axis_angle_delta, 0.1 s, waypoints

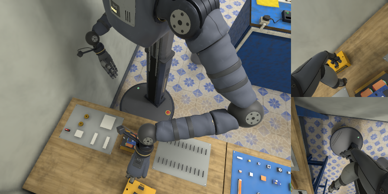R 175 -112 71, 9 92 -37, -8 -36 -93, 96, tips 15 -12 123, 21 106 124, 4 106 125, -13 107 122, -28 104 102. L 439 343 124, 0 3 -100, -94 -34 -1, 53, tips 15 -15 125, 24 -84 126, 6 -82 126, -10 -40 66, -21 -39 60. Base. Camera 424 392 847, -31 -30 -90, -68 73 -1

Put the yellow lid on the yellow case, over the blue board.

right position: 0.0 0.0 0.0; rotation: 0.10 0.97 0.20 0.1
left position: 3.9 4.3 -0.2; rotation: 0.78 -0.62 0.02 1.5; gripper: 3.5; thumb: 0.0 -0.9 0.0; index: 0.0 1.1 0.0; middle: 0.0 1.2 0.0; ring: 0.0 0.0 0.0; little: 0.0 0.0 0.0
base: 0.0 0.0 0.0
